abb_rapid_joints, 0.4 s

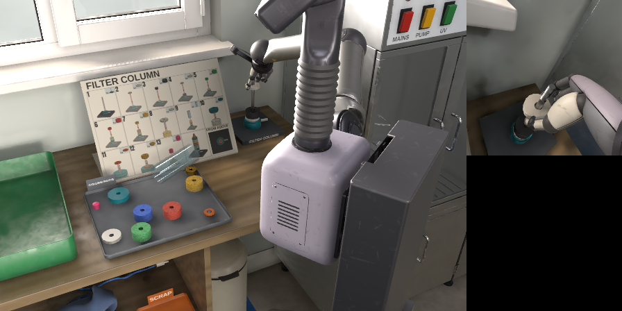R joints 153 63 3 79 75 49 -67, 516 -571 172, 42 0 -91, 1 -100 0, 27, tips 14 12 105, 13 66 105, 5 37 53, -9 36 47. Torso joints 775. Base. Camera -243 683 811, 47 -71 -53, -83 -55 -1
MoveAbsJ [152.5,62.5,2.8,79.1,75.4,49.2,-66.9], vmax, fine, tool0;
g_MoveTo 26.8;
Set_thumb [13.6,12.5,104.7];
Set_index [13.1,66.5,105.4];
Set_middle [5.2,37.3,53.3];
Set_ring [-8.5,35.7,46.8];
Set_torso [775.0];
Set_base [0.0,0.0,0.0];

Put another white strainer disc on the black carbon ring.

MoveAbsJ [139.0,63.0,4.9,78.1,68.6,41.3,-55.7], vmax, fine, tool0;
g_MoveTo 11.4;
Set_thumb [14.7,26.5,102.7];
Set_index [14.2,53.2,103.5];
Set_middle [5.2,36.9,53.6];
Set_ring [-8.5,35.8,46.8];
Set_base [0.0,0.1,0.0];
